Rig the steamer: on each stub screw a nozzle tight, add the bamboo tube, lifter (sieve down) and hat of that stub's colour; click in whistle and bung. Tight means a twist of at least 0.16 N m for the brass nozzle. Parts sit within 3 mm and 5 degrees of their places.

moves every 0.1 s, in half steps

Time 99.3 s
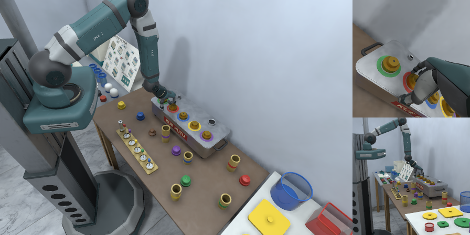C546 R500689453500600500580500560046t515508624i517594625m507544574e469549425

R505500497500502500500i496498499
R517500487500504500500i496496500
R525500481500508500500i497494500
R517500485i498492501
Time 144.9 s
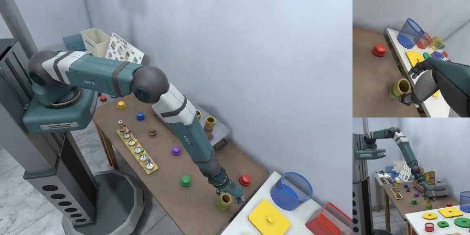C546 R566702330500600500595500468056t515511624i524583626m506583625e488579353

R500540500t500505500i500495500m500495500
R500526500t500504500i500495500m500495500
R498512500t500504500i500495500m500494500
Rt500504500i500495500m500495500
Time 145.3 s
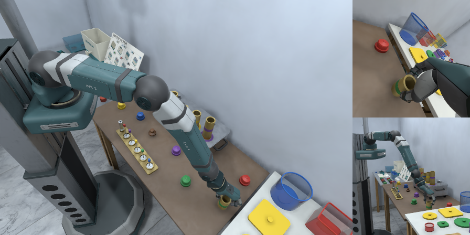C546 R566708330500600500595500468044t515517625i524576626m506576625e488585353

R500500500t500504500i500494500m500495500
Rt500500499i500499500m500494500
Rt500503499i499498499m500499499
Rt501509499i499497499m500498499
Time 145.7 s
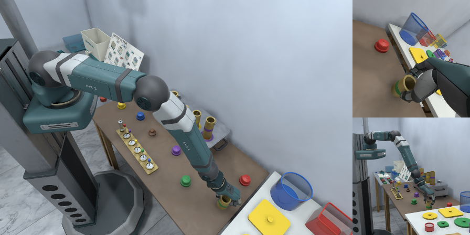C546 R566708330500600500595500468041t515517624i524573626m506572626e488585353

R500498500t501512498i499496499
R500482502m500496499
R496464509i500495499
R483444531500496500500
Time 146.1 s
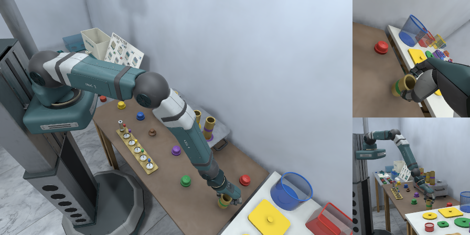C546 R566706330500600500595500468039t516520624i524574625m506573625e488581353

R469434557500492500500
R461436576500488500500t500511498i499494499m500495498
R455444585500488500500t500512498i499493499m500494498
R454448588500486500500
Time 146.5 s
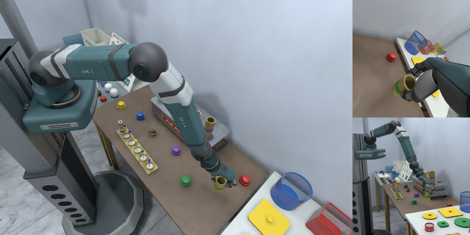C546 R560693343501600500597499474038t515520624i524573625m507573625e486563360

R454450590500486502500
R454450590502484502500
R452452590502484502500
R454452592502484502500
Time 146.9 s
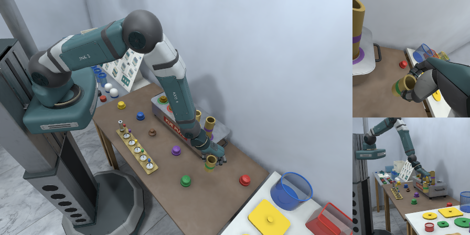C546 R548681364500600500599499486038t515520624i524573625m507573625e482548369

R454452592502484500500
R454450592500482500500
R454450590500480502500
R454450592500480502500
